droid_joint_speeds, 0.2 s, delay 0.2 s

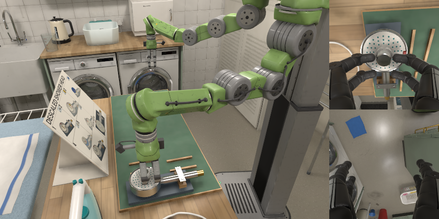R joints 36 67 -12 51 131 133 5, 580 -562 86, 0 0 -100, 0 100 0, 126, tips 18 -74 147, 18 74 147, -18 74 147, -18 -74 147. L joints 28 28 59 15 134 128 -156, 571 462 86, 0 1 -100, 13 -99 -1, 30, tips 19 22 131, 18 -24 130, -18 -22 131, -18 22 131. Torso joints 745. Base. Camera 524 994 653, -1 -85 -53, -100 3 -2

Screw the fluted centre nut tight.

[0.00, 0.00, 0.00, 0.00, 0.00, 0.00, 0.00, 0.00, 0.000, 0.000, 0.000, 0.000, 0.000, 0.000, 0.000, 0.000, 0.000, 0.000, 0.000, 0.000, -0.04, -0.01, -0.16, 0.27, -0.12, 0.19, 1.28, 0.77, 0.000, 0.000, 0.000, 0.000, 0.000, 0.000, 0.000, 0.000, 0.000, 0.000, 0.000, 0.000, 0.000, 0.000, 0.000, 0.00]
